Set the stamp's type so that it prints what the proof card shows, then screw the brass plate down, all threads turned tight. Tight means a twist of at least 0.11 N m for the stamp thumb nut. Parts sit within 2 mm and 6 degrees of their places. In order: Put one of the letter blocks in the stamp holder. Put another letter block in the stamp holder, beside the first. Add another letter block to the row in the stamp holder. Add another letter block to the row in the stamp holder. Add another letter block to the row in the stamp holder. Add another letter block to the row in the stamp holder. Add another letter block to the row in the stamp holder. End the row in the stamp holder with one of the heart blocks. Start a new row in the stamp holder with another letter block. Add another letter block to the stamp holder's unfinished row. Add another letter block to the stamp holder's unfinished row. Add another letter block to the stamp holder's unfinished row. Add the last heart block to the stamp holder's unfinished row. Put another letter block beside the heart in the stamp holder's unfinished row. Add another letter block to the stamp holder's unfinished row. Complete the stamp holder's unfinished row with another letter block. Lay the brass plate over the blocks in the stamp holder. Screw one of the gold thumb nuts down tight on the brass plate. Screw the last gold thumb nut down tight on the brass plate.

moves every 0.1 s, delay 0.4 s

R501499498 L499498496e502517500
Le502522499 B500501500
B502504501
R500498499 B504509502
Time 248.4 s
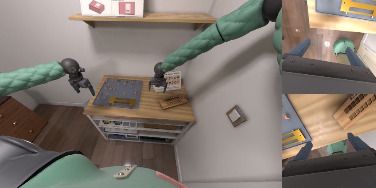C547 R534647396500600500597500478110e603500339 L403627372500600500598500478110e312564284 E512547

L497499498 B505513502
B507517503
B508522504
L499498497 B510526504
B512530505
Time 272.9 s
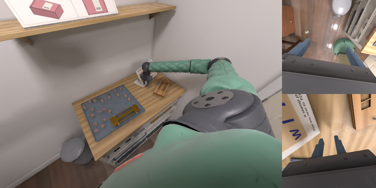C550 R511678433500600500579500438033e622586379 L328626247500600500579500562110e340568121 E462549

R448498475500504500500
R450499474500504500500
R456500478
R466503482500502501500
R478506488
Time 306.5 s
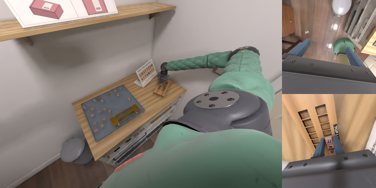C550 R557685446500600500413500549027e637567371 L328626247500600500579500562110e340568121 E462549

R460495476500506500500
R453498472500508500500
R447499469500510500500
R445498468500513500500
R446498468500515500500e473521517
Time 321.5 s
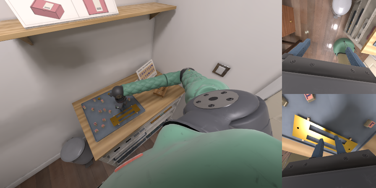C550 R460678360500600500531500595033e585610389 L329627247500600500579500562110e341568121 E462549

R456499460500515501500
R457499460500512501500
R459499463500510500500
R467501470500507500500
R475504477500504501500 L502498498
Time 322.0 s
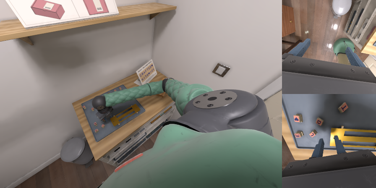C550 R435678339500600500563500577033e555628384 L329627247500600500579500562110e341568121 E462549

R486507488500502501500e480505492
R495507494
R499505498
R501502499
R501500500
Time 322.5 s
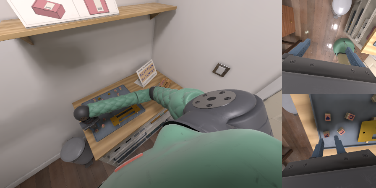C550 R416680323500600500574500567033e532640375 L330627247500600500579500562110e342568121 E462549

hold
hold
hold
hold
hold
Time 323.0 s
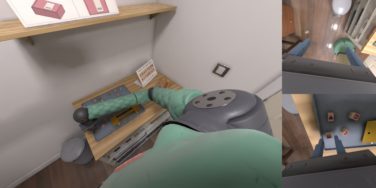C550 R415682322500600500574500567033e530640374 L329627247500600500579500562110e341568121 E462549

R503499500
hold
R502499500
R502499500
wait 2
R501503500
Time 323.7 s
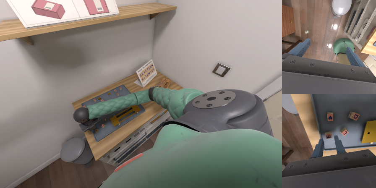C550 R416682322500600500574500567033e530640374 L329627247500600500579500562110e342568121 E462549

R500508500
R500513499
R500516499500500500495
R501514500
R501510500
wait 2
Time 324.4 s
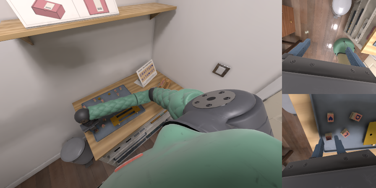C550 R415686322500600500574500567033e531642373 L329627247500600500579500562110e342568121 E462549

R502499500500500500481
hold
hold
R501499500
hold
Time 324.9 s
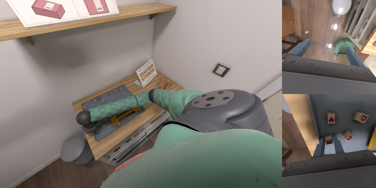C550 R415691322500600500574500567028e531643372 L330627247500600500579500562110e342568121 E462549

hold
R501495500
R501490500
R502479500
R504469502
R509469507500499500500e500487512
R517475513500497500500
R528485523500495500500
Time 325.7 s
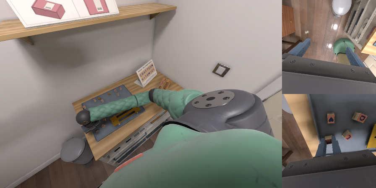C550 R415689322500600500574500567018e531643372 L329627247500600500579500562110e342568121 E462549

R538493532500493500500
R547498538500489500500
R550499541500485500500e555472520
R550499542500482500500e555468518
R550499542500480500500e555466514
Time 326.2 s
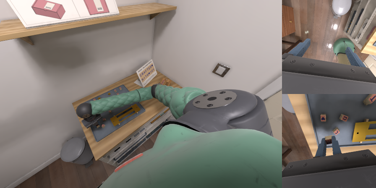C550 R422676328500600500571500570018e537636378 L330627247500600500579500562110e342568121 E462549

R551499541500478499500
R550499541500477500500
R552499543500476500500
R552499543500476500500
R551499542500475500500
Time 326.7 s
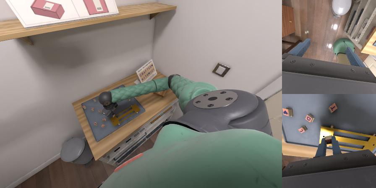C550 R448676350500600500547500588018e569620387 L329627247500600500579500562110e341568121 E462549

R551499542500475500500
R551499542500476500500e543464493
R552499543500476500500e541464491
R550499541501476500500e535469489
R550499541501475500500e532471488
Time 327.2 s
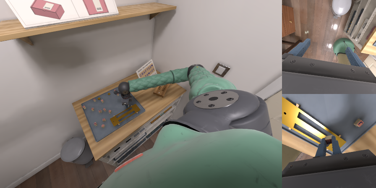C550 R475676372500600500504500600018e599601388 L329627247500600500579500562110e341568121 E462549

R550499541500476500500
R551499542500476500500
R551499542500476500500
R550499542500477500500
R550498541501480500500
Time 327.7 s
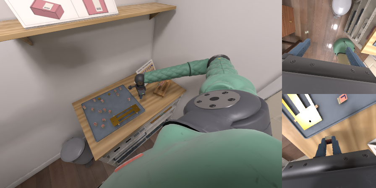C550 R502676395500600500459500591018e621581381 L328627247500600500579500562110e340568121 E462549

R550498541501482500500
R548499540501485500500
R545500537500489499500
R537501530500492499500
R527503521501495500500
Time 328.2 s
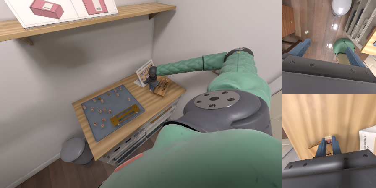C550 R529676418500600500425500566018e635568373 L328627247500600500579500562110e340568121 E462549

R517505513501497500500
R508505505
R502504501
hold
R500499499
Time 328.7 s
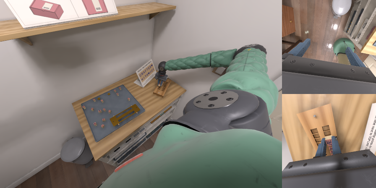C550 R551677436500600500413500550018e640563369 L328626247500600500579500562110e340568121 E462549

hold
hold
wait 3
R498499498
hold
hold
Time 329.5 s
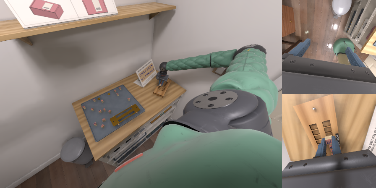C550 R553679438500600500413500549018e640563369 L328626247500600500579500562110e340568121 E462549

hold
R500501499
R500504499
R500507499
R500508499
R501507499
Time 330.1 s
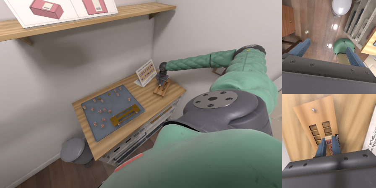C550 R552680438500600500413500549018e640564369 L328627247500600500579500562110e340568121 E462549

R501505499
R501503499
R500503500
R500504499
R500503499
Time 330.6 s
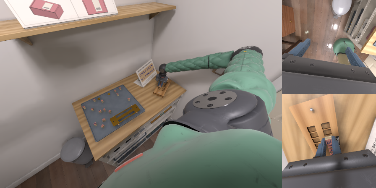C550 R552684438500600500413500549018e639566370 L328627247500600500579500562110e340568121 E462549

hold
hold
R500499499500499500510
R500499499500499500509
hold
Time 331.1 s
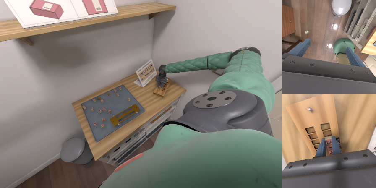C550 R552686438500600500413500549018e638567370 L328627247500600500579500562110e340568121 E462549

hold
hold
R501496499
R501493499
R500487499
R498482497500500500506
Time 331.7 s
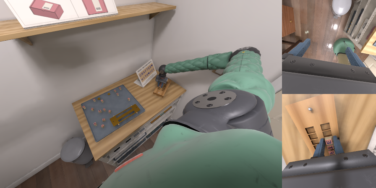C550 R552687438500600500412500548027e638567370 L328627247500600500579500562110e340568121 E462549

R492481493
R483484487500499500500
R472491479500498500500e492505507
R462496471500497500500e487508511
R455498467500495500500e485513512
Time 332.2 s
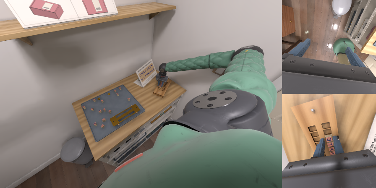C550 R552681437500600500413500548033e639565370 L328626247500600500579500562110e340568121 E462549

R451499463500493500500
R451499463500493500500
R451498462500492500500
R451498462500491500500
R450499462499491500500
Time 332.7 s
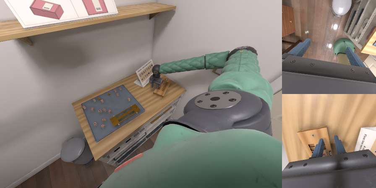C550 R533678424500600500410500543033e636567373 L328627247500600500579500562110e340568121 E462549

R450499462499491500500e466525518
R451499463500490501500e463523518
R451499463500490501500
R451499463500491500500
R449499461500491500500
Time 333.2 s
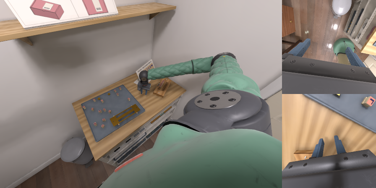C550 R505678404501600500404501528033e623579380 L328627247500600500579500562110e340568121 E462549

R450499462500490500500
R452499463500490500500
R450499463500490501500e445523511
R451499463500491501500
R451498463500491500500
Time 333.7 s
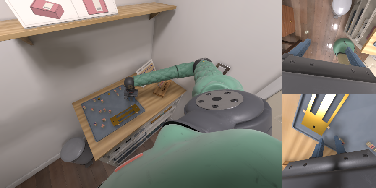C550 R478678383500600500401500510033e603592389 L329627247500600500579500562110e341568121 E462549

R452499463500492500500
R451499462500493500500
R453499464500494500500
R455499466500495501500
R465501473500496501500
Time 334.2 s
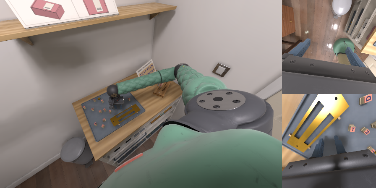C550 R451678364500600500400501492033e575605394 L329627247500600500579500562110e341568121 E462549

R474504480
R485506488
R494507494
R499505498
R500502499
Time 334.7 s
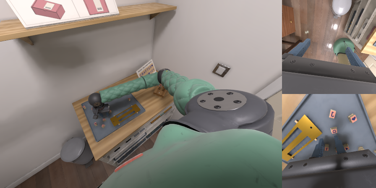C550 R428679347500600500402500483033e547615393 L329627247500600500579500562110e342568121 E462549

R501500500500499500500
hold
hold
hold
hold
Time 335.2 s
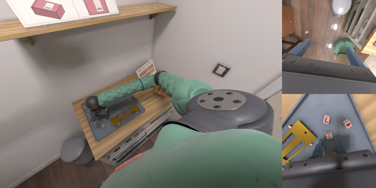C550 R424682344500600500402500482033e541617391 L329627247500600500579500562110e341568121 E462549

hold
R502499500
R503499500
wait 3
R501503500
R500508500
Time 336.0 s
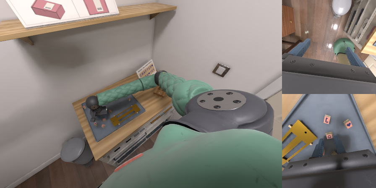C550 R425682344500600500402500482033e541617391 L329627247500600500579500562110e341568121 E462549

R500513500
R501517500500500500495e496505497
R501515500e496504498
R501509500
R501504500
hold
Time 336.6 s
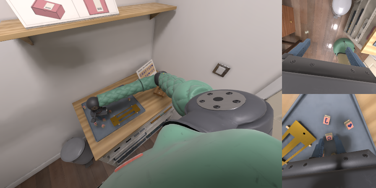C550 R424686344500600500402500482033e541619391 L329627247500600500579500562110e341568121 E462549

hold
R501499500500500501481
hold
hold
hold
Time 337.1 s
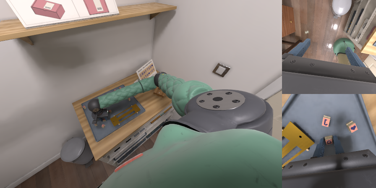C550 R424691344500600500402501482028e541620390 L329627247500600500579500562110e341568121 E462549

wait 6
R501495499
R501490499
R502479500
R504469502
R509469506500501500500
R517475511
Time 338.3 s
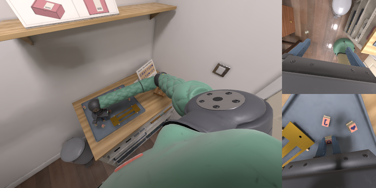C550 R424690344500600500402500482018e541620390 L329627247500600500579500562110e341568121 E462549

R529484519499502499500
R538494526499504500500
R545499531500505500500
R549499533500506500500
R551498535500507500500
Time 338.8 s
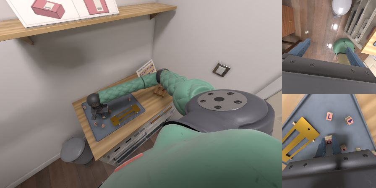C550 R428677347500600500402500483018e546614393 L329627247500600500579500562110e342568121 E462549

R550499534500508500500
R550500535500509499500
R550499535500510499500
R551498536500510500500e547476492
R550499534500509500500e545475491
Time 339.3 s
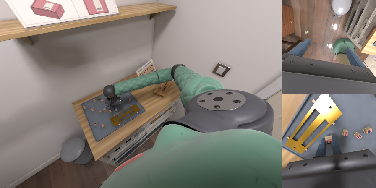C550 R451676363500600500400500493018e573605394 L329627247500600500579500562110e341568121 E462549

R550500534500509500500e542476489
R551500535500509500500
R550499535501509500500
R550499535501510500500
R551499535500510500500
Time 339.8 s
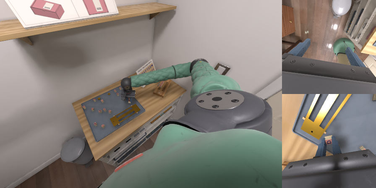C550 R478676383500600500401500510018e601593390 L329627247500600500579500562110e341568121 E462549

R550499534500509500500
R549499535500509500500
R550499535500509500500
R551499535501508500500
R551498535501508500500
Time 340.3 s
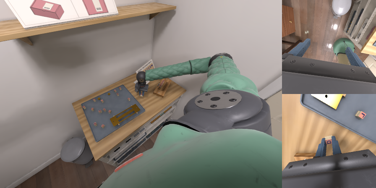C550 R505676402500600500404500528018e623579381 L328627247500600500579500562110e340568121 E462549

R548498533500506500500
R545499530500505500500
R537501525
R527503518501502499500
R515506510
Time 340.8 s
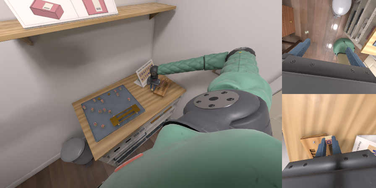C550 R532676421500600500410500543018e636567372 L328627247500600500579500562110e340568121 E462549

R509507505500501500500
R503504500
R501501499
hold
hold
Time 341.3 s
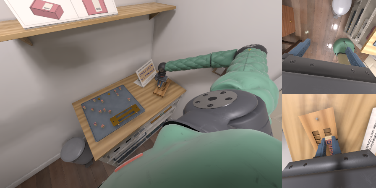C550 R549678433500600500413500548018e640563369 L328627247500600500579500562110e340568121 E462549

hold
hold
R499498499
hold
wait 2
R500501499
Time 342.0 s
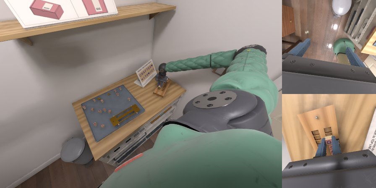C550 R550680433500600500413500549018e640563369 L328627247500600500579500562110e340568121 E462549

R500505499
R500508499
R500508499
R500507499
R500505499
R500504498
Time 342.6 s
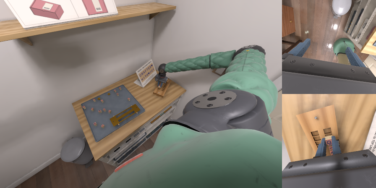C550 R550681434500600500413500549018e640564369 L328627247500600500579500562110e340568121 E462549

R501503498
R501504499
R500505499
R500502499
R500500499
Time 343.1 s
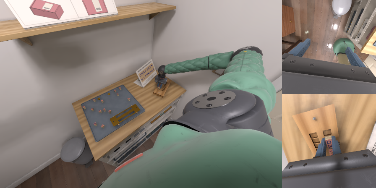C550 R550685433500600500413500549018e639566370 L328627247500600500579500562110e340568121 E462549

hold
hold
R500498499
hold
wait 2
R500498499500500500510
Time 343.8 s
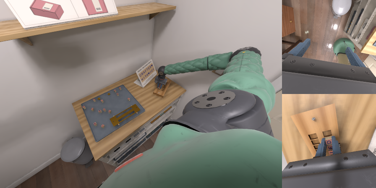C550 R550687433500600500413500549018e638567370 L328627247500600500579500562110e340568121 E462549

R500498499500500500509
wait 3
R500497499
R500492499
R499485499
R496481497500501500503
R489481493500502500500
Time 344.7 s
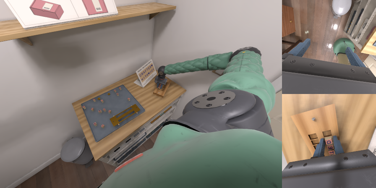C550 R550687433500600500413500549027e638567370 L328627247500600500579500562110e340568121 E462549

R479486488500505500500
R466492482500508500500
R457497478500512500500
R449499474500516500500
R446499473500520500500
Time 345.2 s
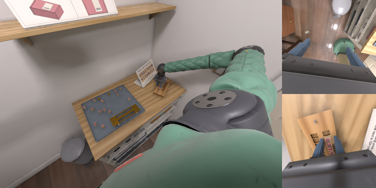C550 R546679432500600500414500551030e639565369 L328627247500600500579500562110e340568121 E462549

R446499472500523500500
R445498471500527500500e467526519
R445498471500529500500e465528518
R445498471500530500500e462531517
R446500471500530500500
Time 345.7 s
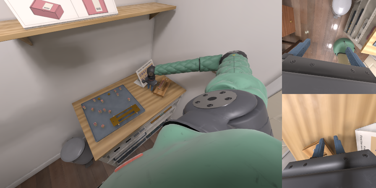C550 R521678419500600500432500574030e631574375 L328627247500600500579500562110e340568121 E462549

R446499472500529500500
R446499472500529500500
R447499473500530500500
R446499472500530501500
R447499472500529501500e448531506
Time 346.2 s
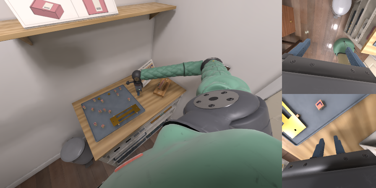C550 R491678404500600500481500598030e614589384 L328627247500600500579500562110e340568121 E462549

R446499472500529500500e445530505
R446499472500530500500
R446499472500530500500
R447499473501528500500
R447499473501525501500
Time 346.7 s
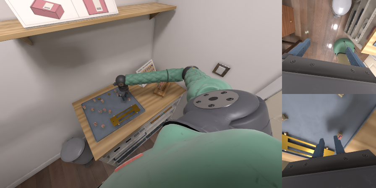C550 R461678389500600500535500594030e590606389 L329627247500600500579500562110e341568121 E462549

R448498473500521501500e442523491
R449499473500518500500e441519490
R454500477500514500500e447516489
R464503481500509501500e458513489
R475504487500506501500
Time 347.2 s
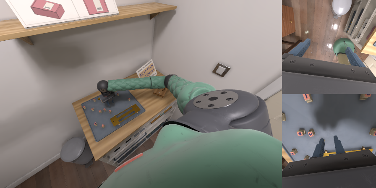C550 R431678375500600500577500564030e560623387 L329627247500600500579500562110e341568121 E462549

R488506493
R496506496500501501500
R500505499
hold
hold
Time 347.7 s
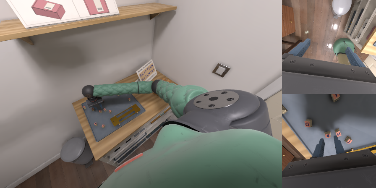C550 R411680365500600500588500547030e538631382 L330627247500600500579500562110e342568121 E462549

hold
hold
R501499500
R503499500
hold
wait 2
